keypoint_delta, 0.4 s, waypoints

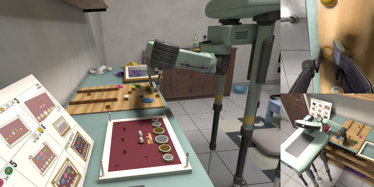R 69 355 1022, 1 100 0, -100 1 -9, 20. Base. Camera 383, -2 35 94, 100 5 0

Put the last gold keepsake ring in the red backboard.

R499447493492500499507500501 B500500500
